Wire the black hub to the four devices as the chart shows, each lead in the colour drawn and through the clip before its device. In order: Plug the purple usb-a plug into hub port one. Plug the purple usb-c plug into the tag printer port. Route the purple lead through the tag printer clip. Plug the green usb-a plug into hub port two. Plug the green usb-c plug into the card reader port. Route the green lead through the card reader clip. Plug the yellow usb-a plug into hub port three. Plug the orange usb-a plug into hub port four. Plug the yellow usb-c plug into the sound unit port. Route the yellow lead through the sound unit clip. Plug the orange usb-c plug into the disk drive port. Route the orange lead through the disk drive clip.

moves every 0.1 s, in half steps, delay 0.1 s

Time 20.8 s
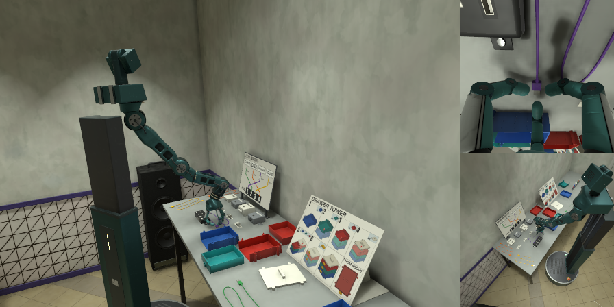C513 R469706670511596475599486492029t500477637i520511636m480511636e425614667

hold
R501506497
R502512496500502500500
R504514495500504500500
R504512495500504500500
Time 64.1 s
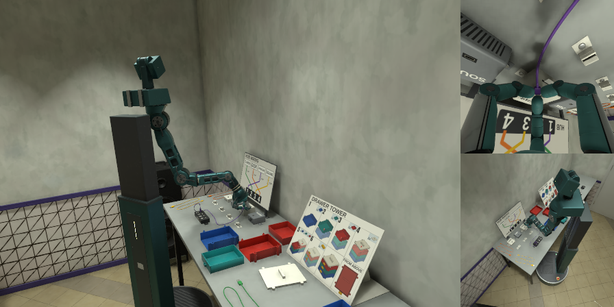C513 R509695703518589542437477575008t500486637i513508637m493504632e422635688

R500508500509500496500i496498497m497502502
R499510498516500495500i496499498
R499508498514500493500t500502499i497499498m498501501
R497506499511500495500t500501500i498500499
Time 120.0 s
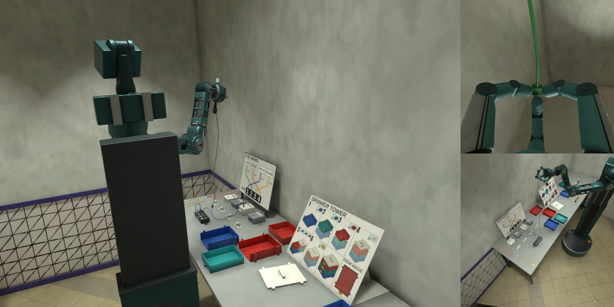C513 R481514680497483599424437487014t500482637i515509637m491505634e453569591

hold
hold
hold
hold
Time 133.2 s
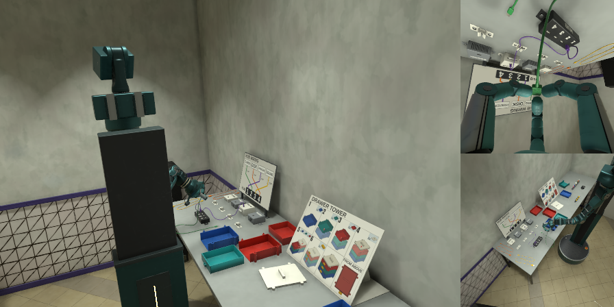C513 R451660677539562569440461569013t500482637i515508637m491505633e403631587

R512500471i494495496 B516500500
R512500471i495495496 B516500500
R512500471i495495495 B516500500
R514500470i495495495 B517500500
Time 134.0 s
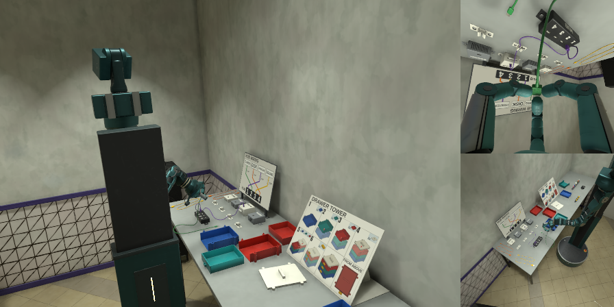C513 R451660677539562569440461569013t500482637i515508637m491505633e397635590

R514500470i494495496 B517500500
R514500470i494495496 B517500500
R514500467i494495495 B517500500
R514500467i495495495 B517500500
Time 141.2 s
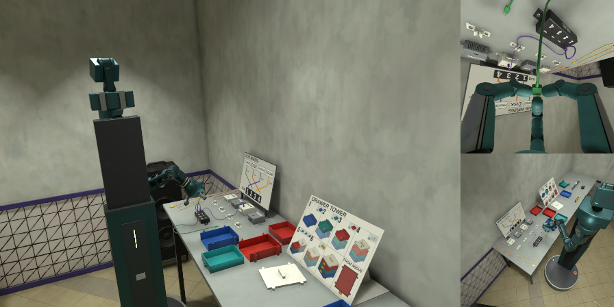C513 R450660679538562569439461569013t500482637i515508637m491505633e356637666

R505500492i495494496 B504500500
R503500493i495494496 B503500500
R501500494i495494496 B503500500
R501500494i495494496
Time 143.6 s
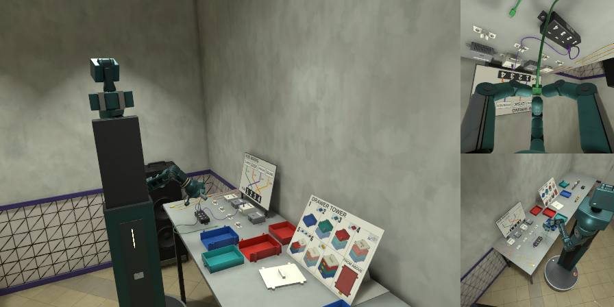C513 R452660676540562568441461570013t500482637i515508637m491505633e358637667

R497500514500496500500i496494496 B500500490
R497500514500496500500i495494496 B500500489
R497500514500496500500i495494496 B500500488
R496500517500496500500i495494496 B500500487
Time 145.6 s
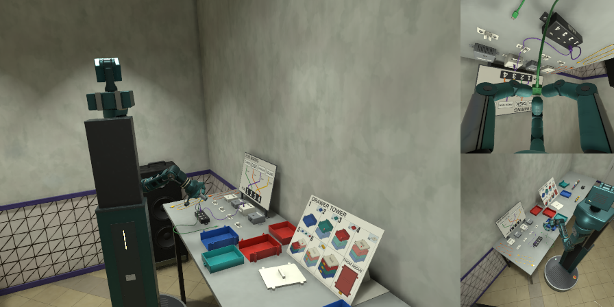C513 R452660675541562567442461571013t500482637i515509637m491505633e358637669

R492500529501492502500i496494496 B500500478
R494500530500490500500i496494496 B500500478
R494500530500490500500i496494496 B500500478
R494500530500492500500i496494496 B500500477
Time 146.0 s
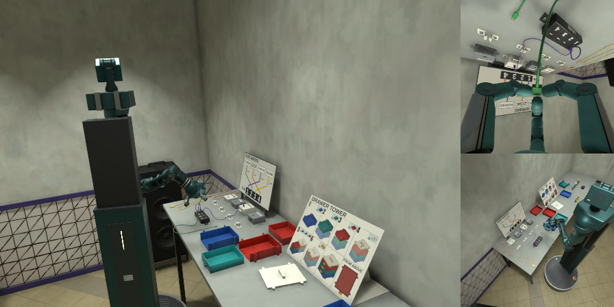C513 R452660674541562567442460571013t500482637i515509637m491505633e359637669

R492500532500492500500i496494496 B500500477
R493500533500490500500i496494496 B500500477
R493500533502490499500i496494496 B500500476
R495500532502490499500i496494496 B500500476
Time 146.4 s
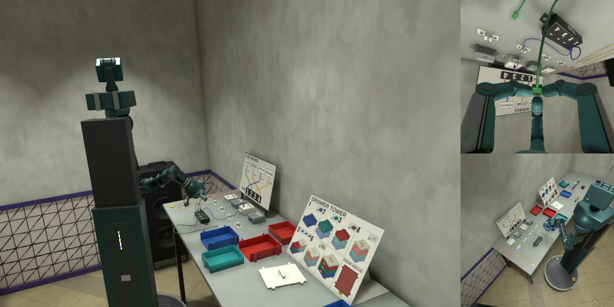C513 R452660674541562567442460571013t500482637i515509637m491505633e359638670

R495500532500490500500i496494496 B500500476
R493498533500490500500i496494496 B500500476
R491500534500490500500i496494496 B500500475
R491500534500490500500i496494496 B500500475
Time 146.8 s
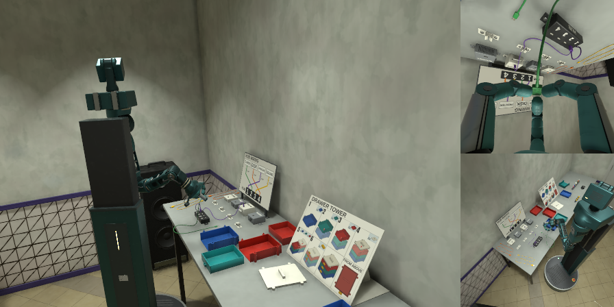C513 R452660674541561567442460571013t500482637i515509637m491505633e359638670

R491500534500490500500i496494496 B500500475
R494498535500490500500i496494496 B500500475
R494500535500490500500i496494496 B500500475
R492500536500490500500i496494496 B500500474
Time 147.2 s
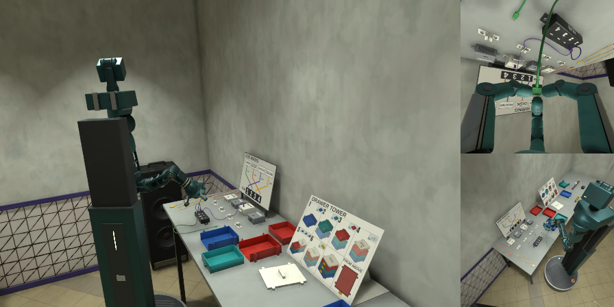C513 R452660674541562567442461572013t500482637i515509637m491505633e360638670

R492500536500490500500i496494496 B500500474
R492500536502490499500i496494496 B500500474
R492500536502490499500i496494496 B500500475
R492498536500488500500i496494496 B500500475
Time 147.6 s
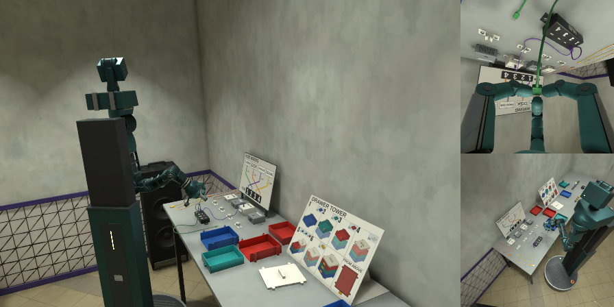C513 R452660674542561567443460572013t500482637i515509637m491505633e359638671

R492498536500488500500i496494496 B500500474
R492500536500490500500i496494496 B500500474
R492500536500490500500i496494496 B500500474
R492500536500490500500i496494496 B500500475
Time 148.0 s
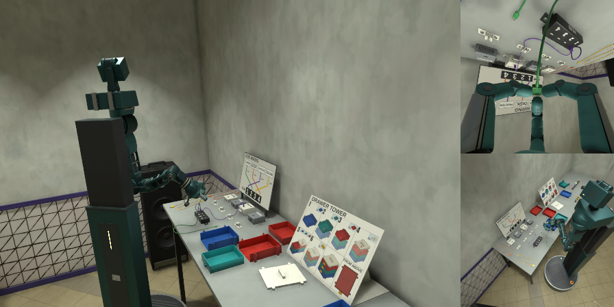C513 R452660674541562567442461572013t500482637i515509637m491505633e360638671

R491500537500490500500i496494496 B500500475
R492500536500490500500i496494496 B500500475
R492500536500488500500i496494496 B500500474
R492500536500488500500i496494496 B500500474
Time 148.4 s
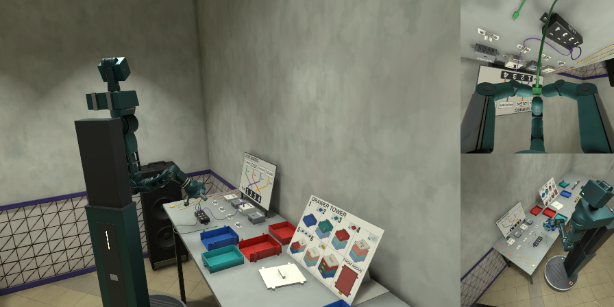C513 R452660674541562567442461572013t500482637i515509637m491505633e359638671

R491500534503490501500i496494496 B500500475
R492500536503490501500i496494496 B500500476
R492500536500490500500i496494496 B500500476
R492500536500490500500i496494496 B500500476
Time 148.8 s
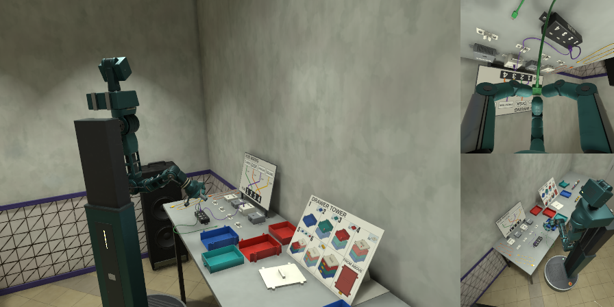C513 R452660675541561568442460571013t500482637i515509637m491505633e360638671

R493500533500490500500i496494496 B500500476
R493500533500490500500i496494496 B500500476
R493500533500490500500i496494496 B500500476
R493498533500490500500i496494496 B500500477
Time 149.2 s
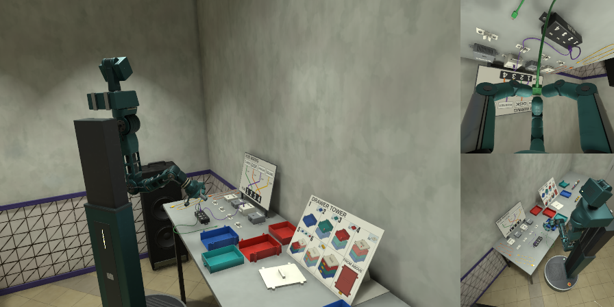C513 R452660675541562567442460571013t500482637i515509637m491505633e360638671

R493498533500490500500i496494496 B500500477
R493500533500490500500i496494496 B500500477
R492500532500490500500i496494496 B500500478
R492500532502492499500i496494496 B500500478
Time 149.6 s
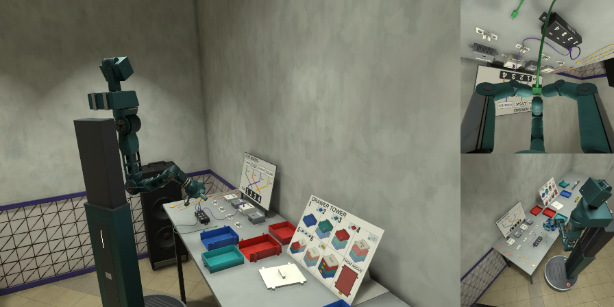C513 R452660675540562568442460571013t500482637i515509637m491505633e360638670

R492500532502492499500i496494496 B500500479
R494500530500490500500i496494496 B500500479
R494500530500490500500i496494496 B500500479
R495500529500492500500i496494496 B500500479
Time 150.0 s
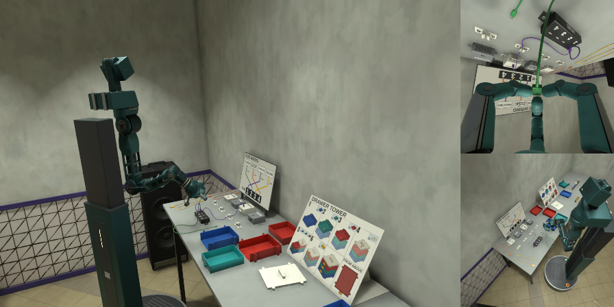C513 R452660675540561568441461571013t500482637i515509637m491505633e359638670

R495500529500492500500i496494496 B500500480
R492500529500492500500i496494496 B500500481
R492500529500492500500i496494496 B500500482
R494498528500492500500i496494496 B500500482
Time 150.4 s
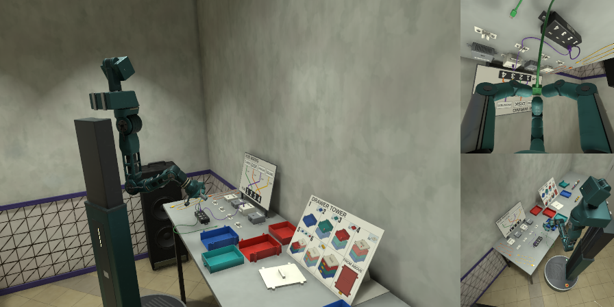C513 R452660676540562568441461571013t500482637i515509637m491505633e359638670

R493498526500492500500i496494496 B500500483
R495500525500492500500i496494496 B500500483
R495502525500492500500i496494496 B500500483
R494500523500494500500i496494496 B500500484
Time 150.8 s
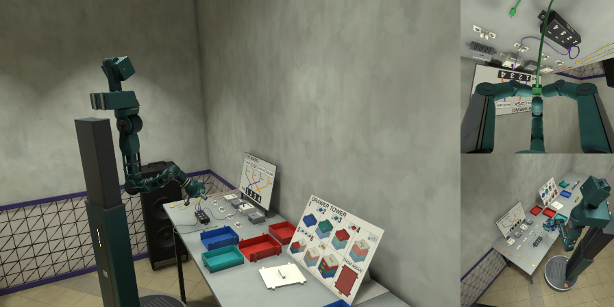C513 R452660676540562568441461570013t500482637i515509637m491505633e359638669

R495500522500494500500i496494496 B500500485
R495500522500494500500i496494496 B500500485
R495500522500494500500i496494496 B500500485
R495500522502494499500i496494496 B500500486
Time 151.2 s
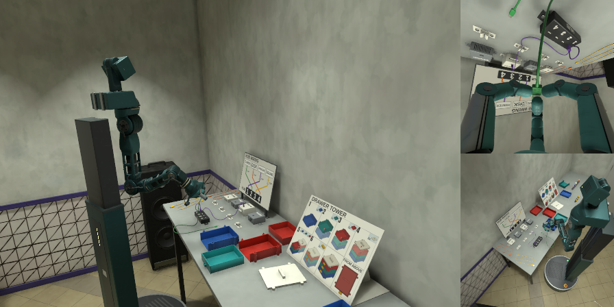C513 R452660676540562568441461571013t500482637i515509637m491505633e358638669

R494500520503494501500i496494496 B500500487
R496500519501494502500i496494496 B500500488
R496498519500494500500i496494496 B500500489
R495498518500494500500i496494496 B500500489
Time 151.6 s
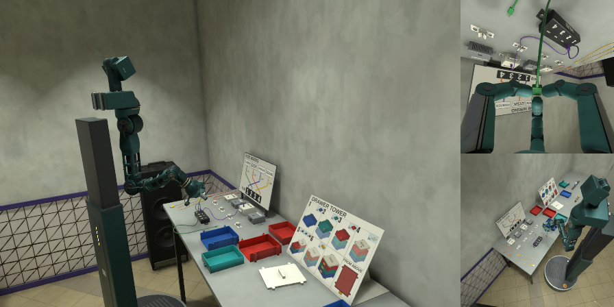C513 R452660677539561568441460570013t500482637i515509637m491505633e358638669

R495500515500494500500i496494496 B500500490
R497500514i496494496 B500500490
R497500514500496500500i496494496 B500500491
R497500514500496500500i496494496 B500500492
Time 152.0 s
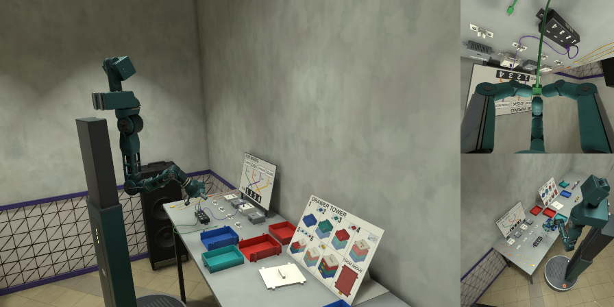C513 R451660677539561569440460570013t500482637i515509637m491505633e358638668

R497500514500496500500i496494496 B500500493
R496500512500496500500i496494496 B500500493
R498500511i496494496 B500500493
R499500510500498500500i496494496 B500500494
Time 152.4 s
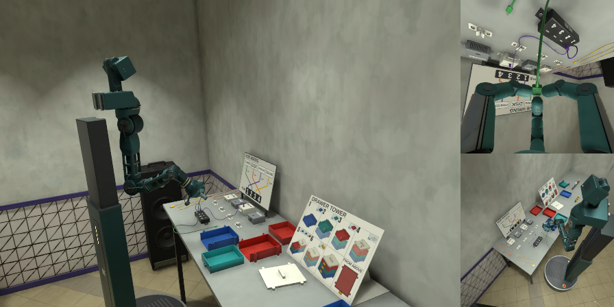C513 R451660678538562569440460569013t500482637i515509637m491505633e358638668

R498500508500498500500i496494496 B500500495
R498500508500496500500i496494496 B500500496
R498500508i496494496 B500500497
R499500506i496494496 B500500498
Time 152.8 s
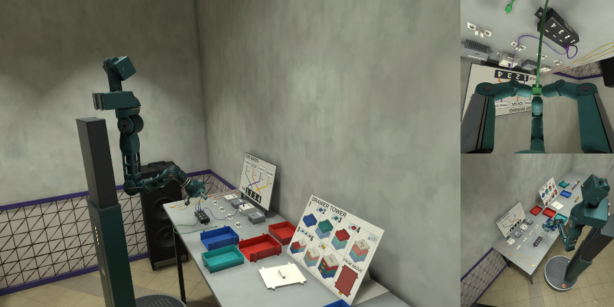C513 R451660678538562569439460569013t500482637i515509637m491505633e358638668

R498500504i496494496
R498500504500498500500i496494496 B500500499
Ri496494496
R501500502i496494496
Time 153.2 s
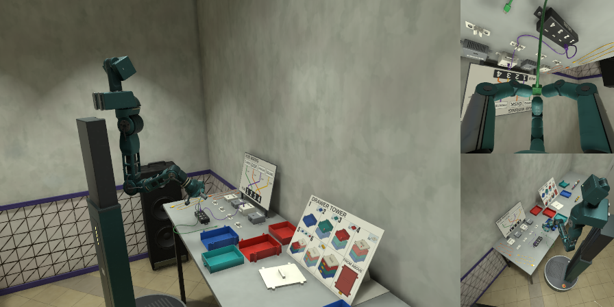C513 R451660679538562569439460569013t500482637i515509637m491505633e358638668

R501500502i496494496
Ri496494496
Ri496494496
Ri496494496
Ri496494496
Ri496494496
Ri496494496
Ri496494496
R500498500i496494496
R500486500i496494496e500488500
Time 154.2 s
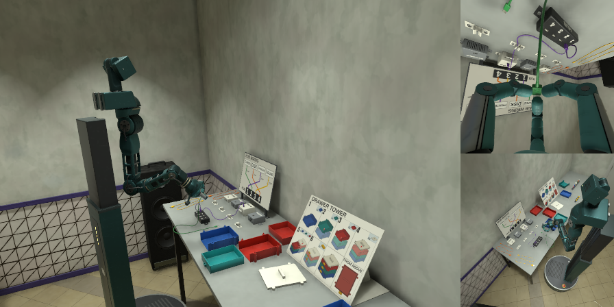C513 R451660679538561569439460568013t500482637i515509637m491505633e358638667

R500472500i496494496e500472500
R500464500i496494496e500462500
R500470500i496494496e500466500
R500482500i496494496e500480500
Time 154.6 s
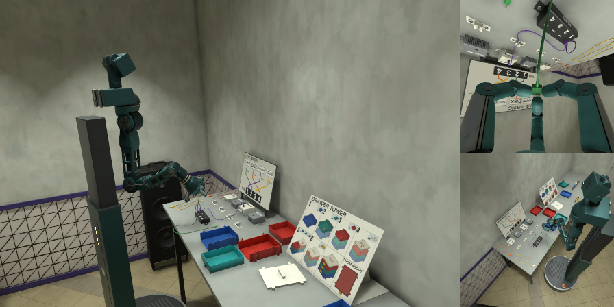C513 R451655679538561569439460568013t500482637i515509637m491505633e358633667

Ri496494496
R500500500i496494496
Ri496494496
Ri496494496
Ri496494496
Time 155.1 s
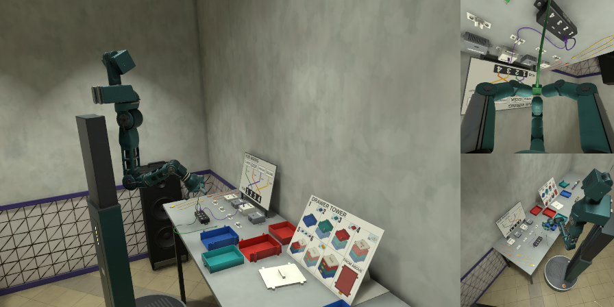C513 R451653679538562569439460568013t500482637i515509637m491505633e358630667

R483506511487500506500i496494496
R460516526472498516500i496494496
R438526545463498520500i496494496
R428532559461498521500i496494496
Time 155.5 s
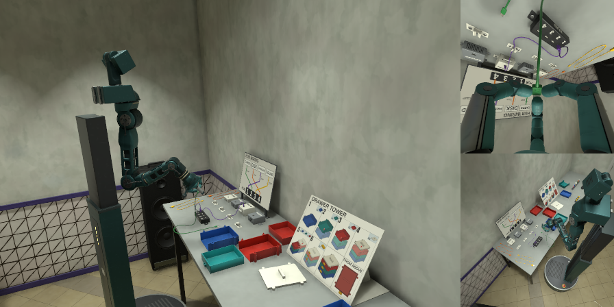C513 R445655683532573560441465573013t500482637i515509637m491505633e355630667

R429536563463496520500i496494496
R442536557471498514500i496494496
R452536551480500510500i496494496
R455536551485500510500i496494496
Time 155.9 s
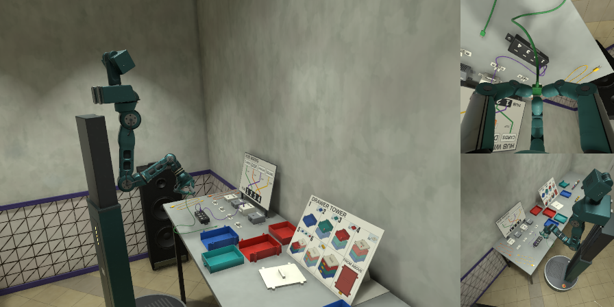C513 R431664695522589541444478580013t500482637i515509637m491505633e352629659

R456536553485498510500i496494496
R458540553488498508500i496494496
R461544554493498504500i496494496
R463546553495500503500i496494496
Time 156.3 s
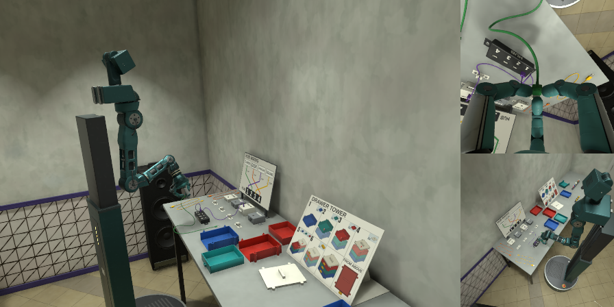C513 R421672706517593531445483582013t500482637i515509637m491505633e356630656

R465550556496500505500i496494496
R472562571499500503500i496494496
R484570575503498501500i496494496
R514558543i496494496
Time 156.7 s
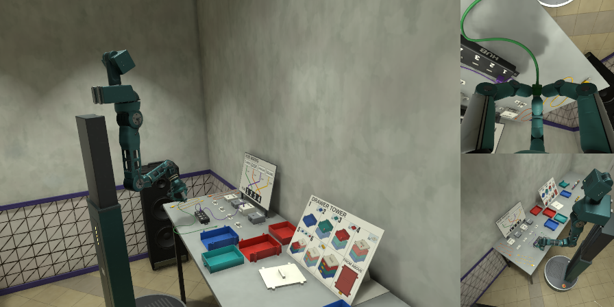C513 R415685719516594529445484582013t500482637i515509637m491505633e362630659

R543538496i495494496
R556520440i495494496
R556508399502500499500i495494496
R555498379505496497500t500504498i496494496
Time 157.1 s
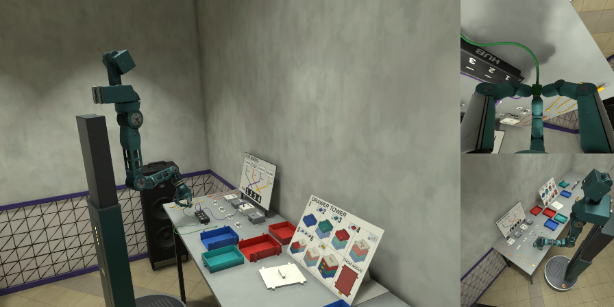C513 R423692715515594530445482581013t500482637i515509637m491505633e364631662

R555490376508492495500i496494496
R561482391513492491500i496494496
R566478414517492489500i496494496
R560484446515494490500i496494496
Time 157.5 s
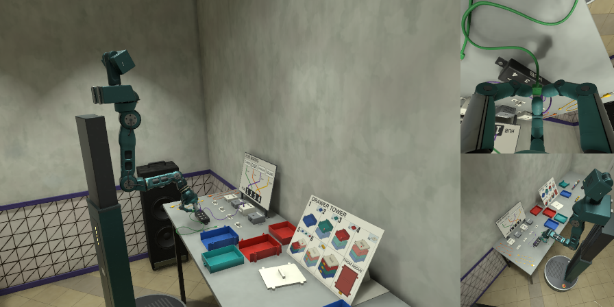C513 R436690691516590540440477577013t500482637i515509637m491505633e354630660

R547490474512496492500i496494496
R530494490i496494496
R513498494i496494496m500500501
R503498498499500498500i496494496
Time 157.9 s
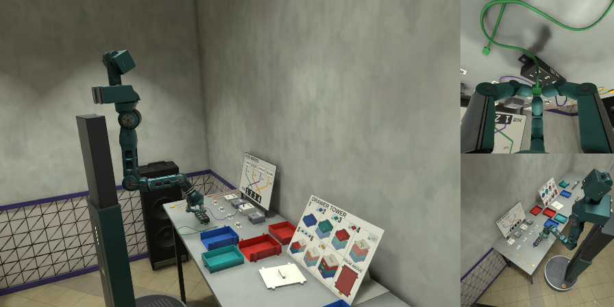C513 R445688686519587547437474573013t500482637i515509637m491505633e357630664

Ri496494496
R500500500i496495496
Ri496495496m499500500
Ri496495497
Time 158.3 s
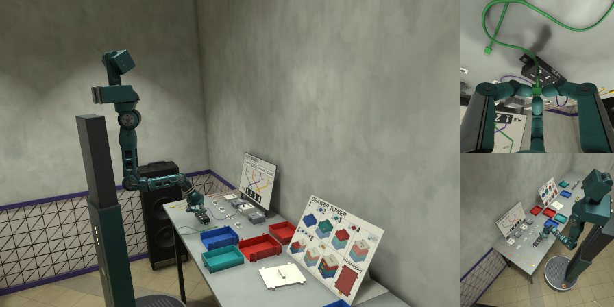C513 R445688686519587546436475573013t500482637i515509637m491505634e357630664

Ri497495497m499501500
Ri497495497
Ri496495496
Ri496495496
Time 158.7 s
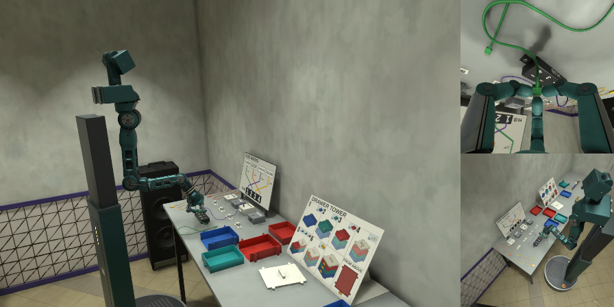C513 R445688686519587546436475573014t500483637i515509637m490506634e357630664

Ri495495496m501500500
R500504500498500501500i495494495m501499499
R501522502495500503500t500505497i495494495
R502540503491500504500i495494495
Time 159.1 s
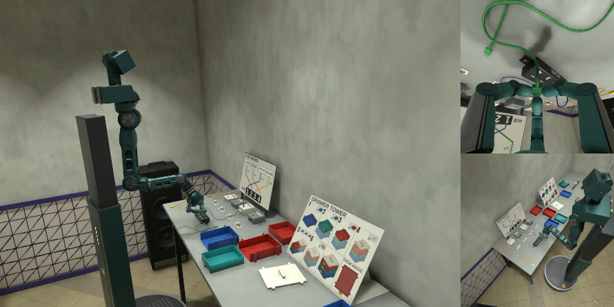C513 R445689686519587545437476573014t500482637i515509637m491505634e358630664

R499546503491500504500i495494496
R498540501i495494496
R500530500i495494496
R500520500502500499500i495494495
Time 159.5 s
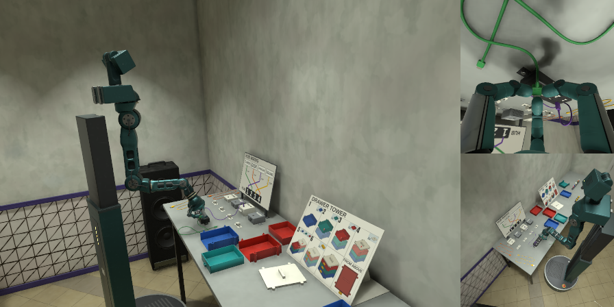C513 R445698686517590541437478574014t500483637i515509637m491505633e360631664

R500510500i495494495
Ri495494495
Ri495494496
Ri495494496
R500500500502500499500t500504497i495495496
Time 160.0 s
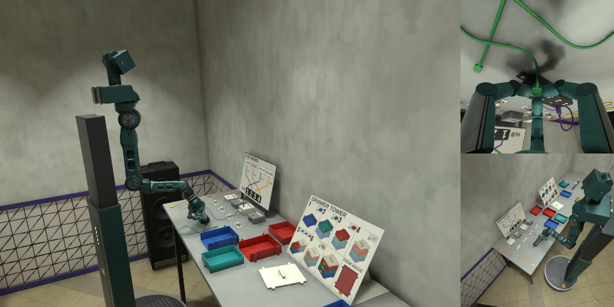C513 R445700686517589542437477574014t500483637i515509637m491505633e361631664

R499504498509500496500t500503498i496495497m499501501
R499508498516500495500i497496497m498501501
R499508498519500492500i497497498m498501502
R498510497519500492500t500502499i498497498m498501501
